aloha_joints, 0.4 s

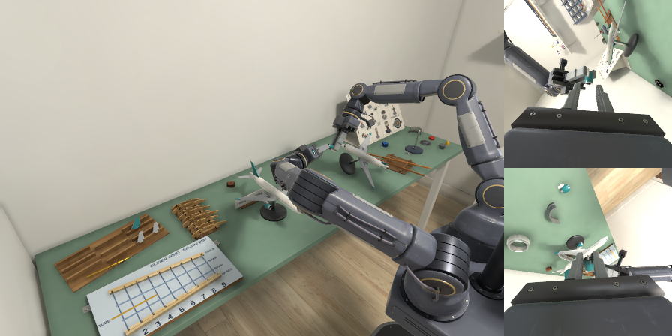R joints -6 41 -2 66 21 76 124, 572 -80 260, -4 63 -78, -81 43 39, 18. L joints 20 58 36 76 46 58 -66, 583 -17 268, 3 -100 -3, 64 5 -77, 30. Torso joints 510. Base. Camera -43 858 848, 65 -55 -53, -65 -76 -1
[0.356, 1.005, 0.637, 1.328, 0.805, 1.019, -1.143, 0.27, -0.102, 0.709, -0.038, 1.144, 0.364, 1.322, 2.161, 0.17, 0.510, 0.000, 0.000, 0.000]

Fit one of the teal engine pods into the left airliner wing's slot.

[0.356, 1.028, 0.638, 1.304, 0.819, 1.038, -1.113, 0.27, -0.092, 0.717, -0.037, 1.132, 0.393, 1.336, 2.199, 0.14, 0.510, 0.000, 0.000, 0.000]
